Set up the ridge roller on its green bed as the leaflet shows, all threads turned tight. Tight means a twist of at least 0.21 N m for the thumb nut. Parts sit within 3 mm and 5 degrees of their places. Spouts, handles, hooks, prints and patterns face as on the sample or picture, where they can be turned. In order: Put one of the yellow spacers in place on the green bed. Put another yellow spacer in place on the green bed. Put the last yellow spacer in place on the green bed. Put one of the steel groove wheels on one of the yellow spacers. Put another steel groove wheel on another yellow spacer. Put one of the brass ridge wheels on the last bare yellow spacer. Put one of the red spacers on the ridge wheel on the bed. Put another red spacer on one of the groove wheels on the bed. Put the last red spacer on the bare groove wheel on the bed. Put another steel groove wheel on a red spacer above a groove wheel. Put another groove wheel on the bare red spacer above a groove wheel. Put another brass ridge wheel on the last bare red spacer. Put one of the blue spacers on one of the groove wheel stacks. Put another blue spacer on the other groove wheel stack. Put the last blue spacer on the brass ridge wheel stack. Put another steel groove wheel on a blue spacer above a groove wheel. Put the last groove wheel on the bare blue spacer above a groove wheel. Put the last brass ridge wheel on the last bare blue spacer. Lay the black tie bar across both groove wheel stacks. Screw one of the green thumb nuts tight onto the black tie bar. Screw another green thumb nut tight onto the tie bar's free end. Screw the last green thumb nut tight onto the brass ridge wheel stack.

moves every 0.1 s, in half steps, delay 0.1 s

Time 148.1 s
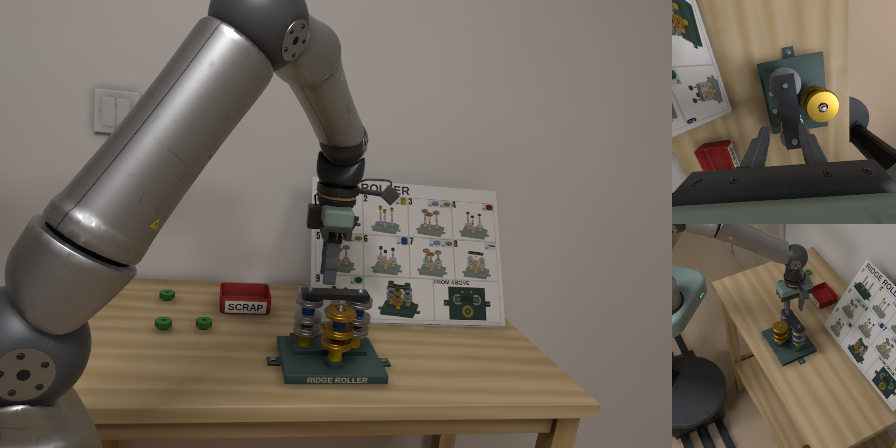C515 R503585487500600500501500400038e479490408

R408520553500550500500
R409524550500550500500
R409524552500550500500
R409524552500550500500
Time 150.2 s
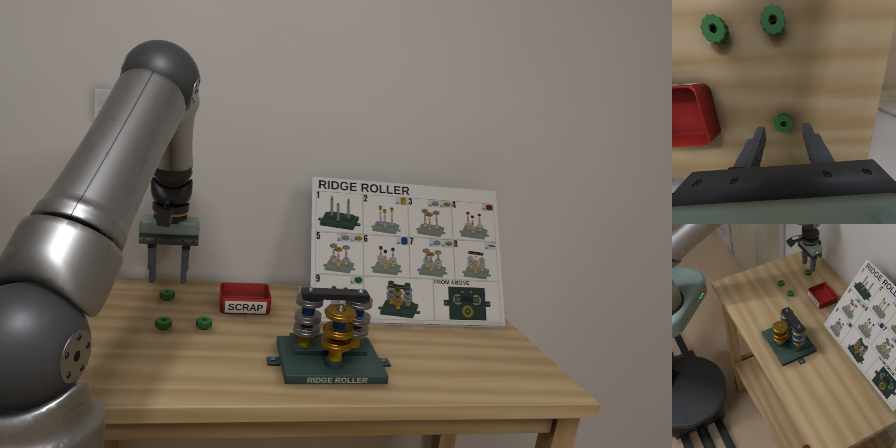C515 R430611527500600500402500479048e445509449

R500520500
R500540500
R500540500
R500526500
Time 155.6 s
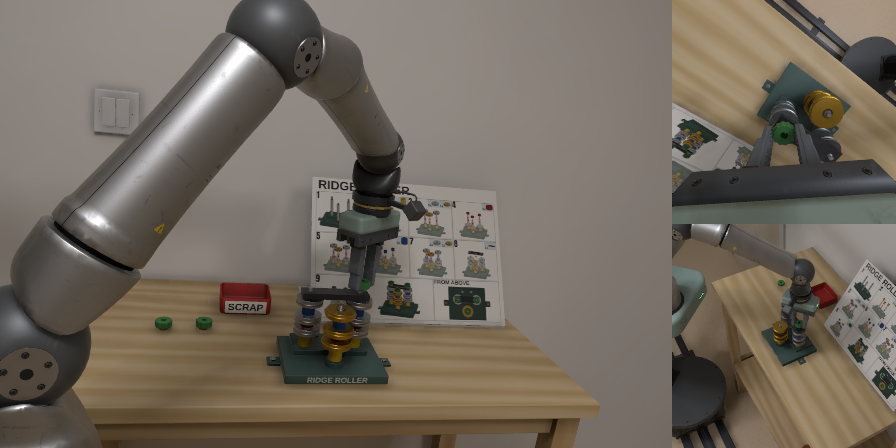C515 R522586484500600500422500438028e483494410

R500500500500600500500
R500500500500600500500
R500500500500600500500
R500500500500600500500
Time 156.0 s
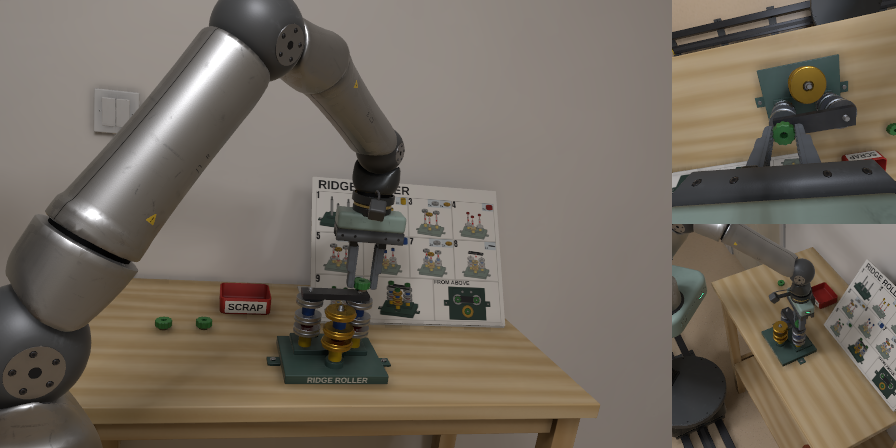C515 R522586484500600500401500510028e479493413

R500500500500600500500
R500500500500602500500
R500500500500600500500
R500500500500600500500
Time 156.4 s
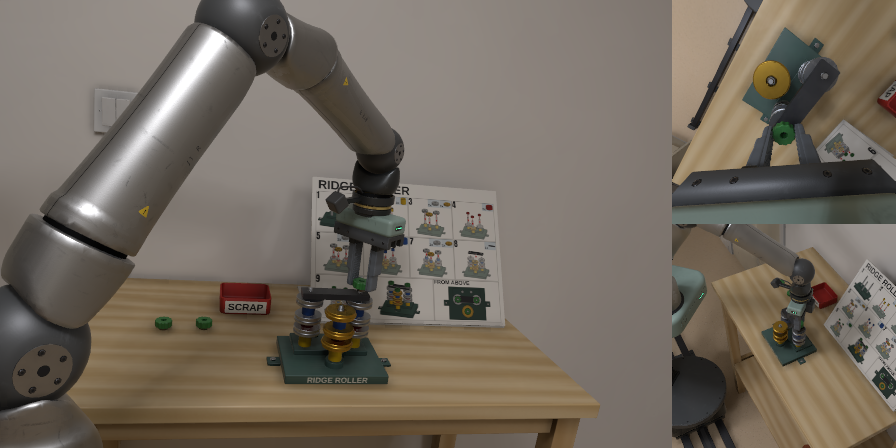C515 R523586484500600500436500577028e474492416

R500500500500600500500
R500500500500602500500
R500500500500602500500
R500500500500600500500e488500510
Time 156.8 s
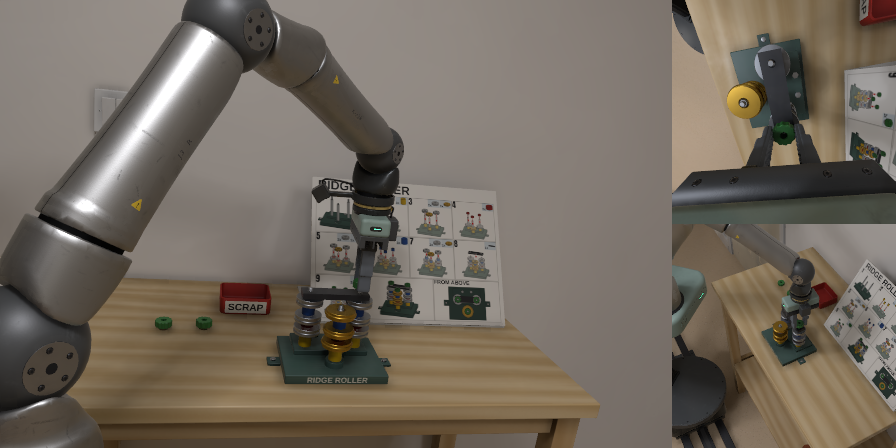C515 R523586484500600500510500600028e470492420

R500500500500600500500
R500500500500600500500
R500500500500600500500
R500500500500600500500
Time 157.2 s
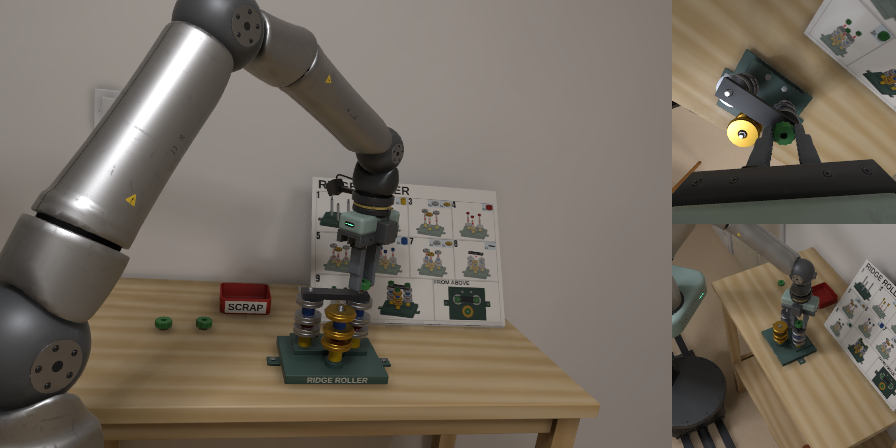C515 R523586484500600500577500564028e467492422

R500500500500600500500
R500500500500600500500
R500500500500594500500
R500500500500558500500
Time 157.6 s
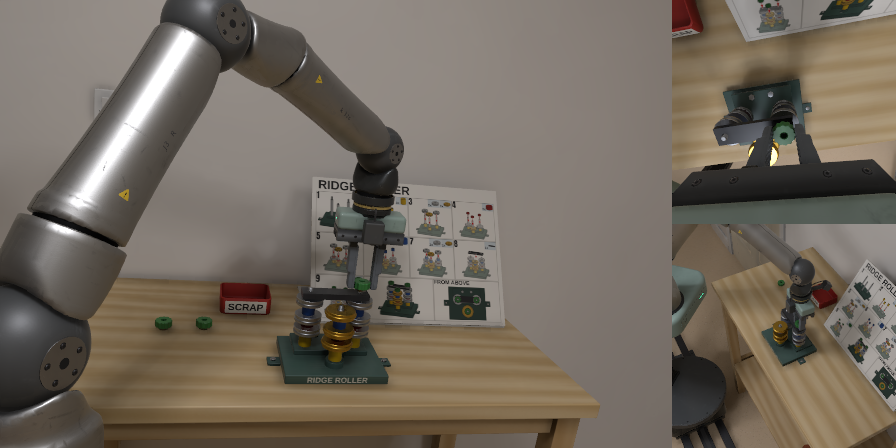C515 R522587484500600500600500494028e463493426

hold
R500500500500502500500
hold
R500500500500500500510
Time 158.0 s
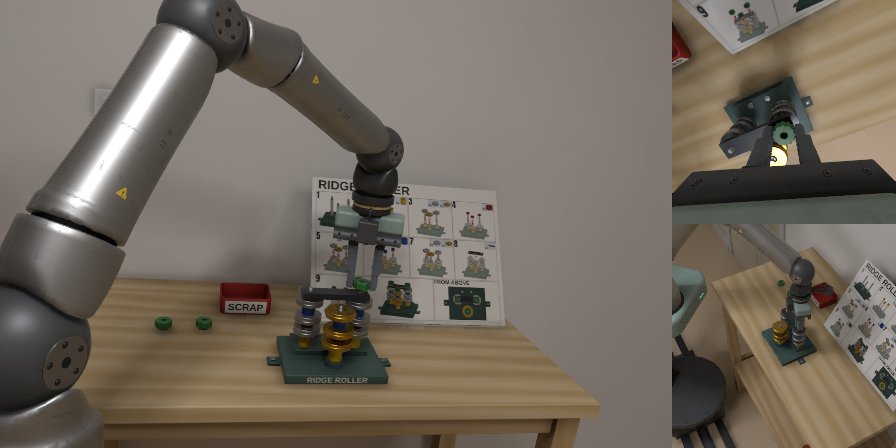C515 R522587484500600500599500486028e462493426

hold
hold
hold
R500500500500492500500
R500500500500454500500
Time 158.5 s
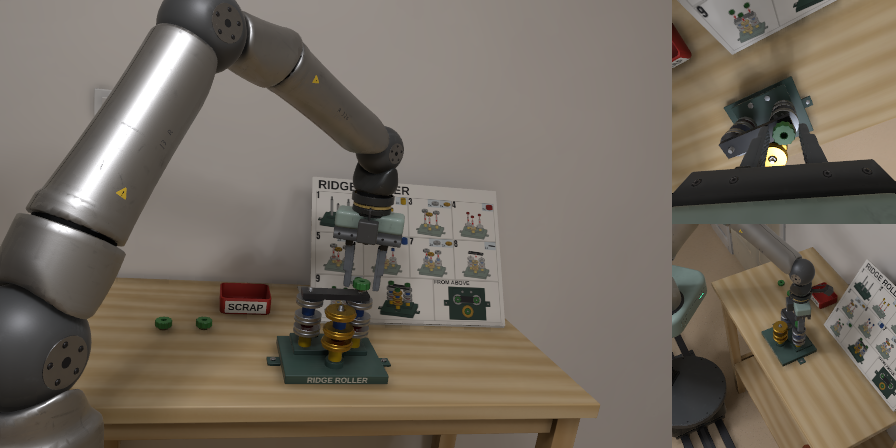C515 R522587484500600500599500488038e462493426

R500500500500414500500
R500500500500396500500
R500500500500392500500
R500500500500392500500
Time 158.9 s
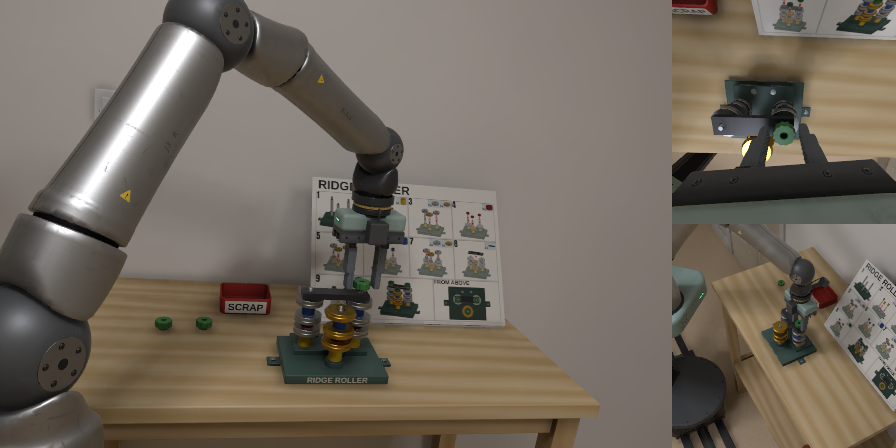C515 R522587484500600500581500559038e466492423

R500500500500394500500
R500500500500392500500
R500498500500392500500
R500500500500392500500
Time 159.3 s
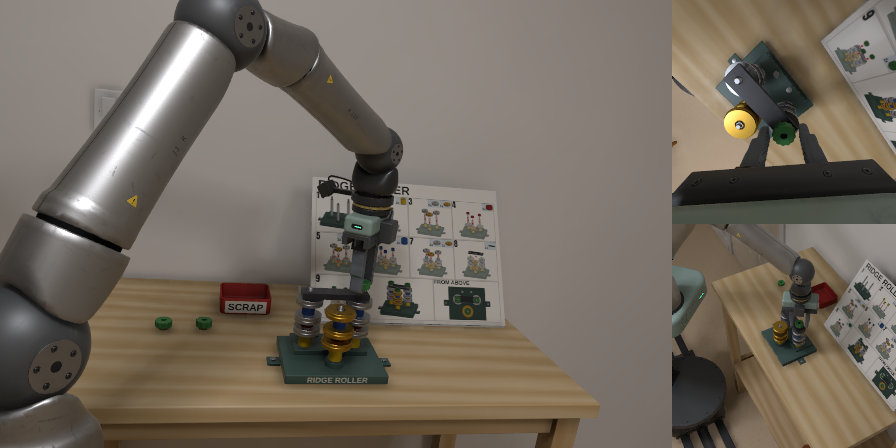C515 R522587484500600500521500598038e470492420

R500500500500394500500
R500500500498394501500e526502481
R500500500498392501500
R502500499500392500500
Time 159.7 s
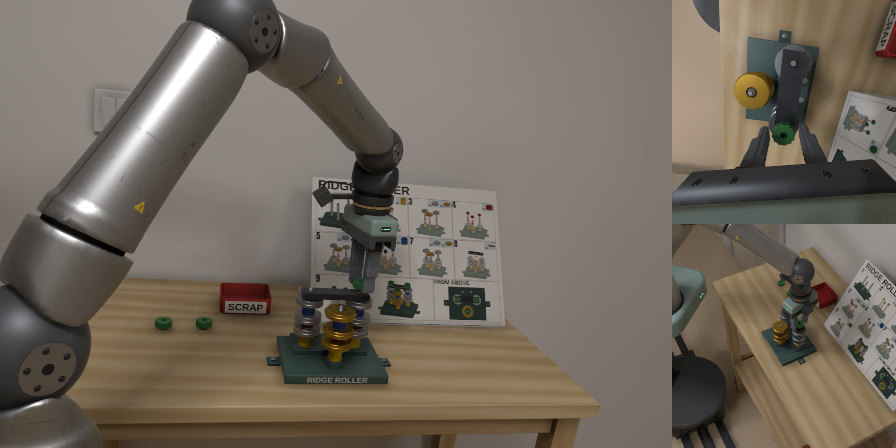C515 R522586484500600500442500582038e475492416

R500500500500392500500
R500500500500394500500
R500500500501394502500
R499500498500392500500
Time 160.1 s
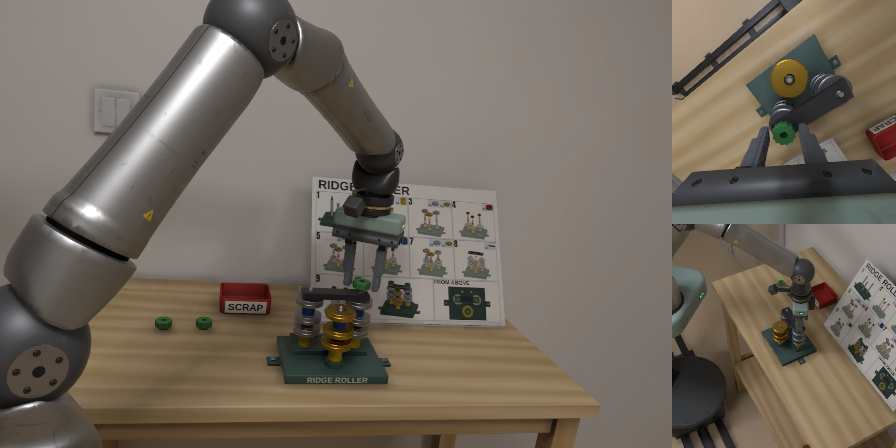C515 R523586484500600500401500512038e480493412

R500500500500392500500
R498500501500392500500
R500502500500392500500
R500500500500394500500
